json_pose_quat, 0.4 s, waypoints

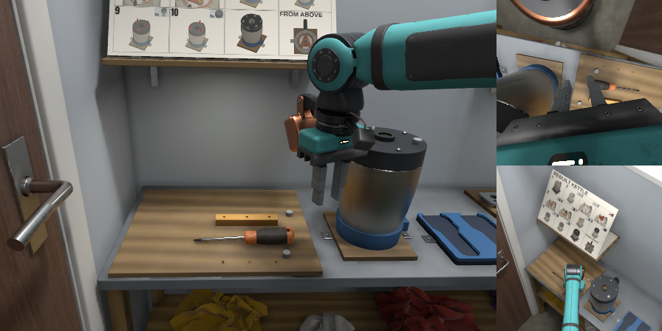R 298 345 157, 1 -1 -100, -66 75 -1, 30. Base. Camera -269 351 451, 89 22 -41, 25 -97 3
{"arm": {"position": [0.298, 0.345, 0.157], "rotation": [0.002, -0.351, 0.936, -0.007], "gripper": 0.030}, "base": [0.000, 0.000, 0.000]}

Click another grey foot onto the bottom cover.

{"arm": {"position": [0.295, 0.407, 0.040], "rotation": [-0.001, -0.176, 0.984, -0.002]}}
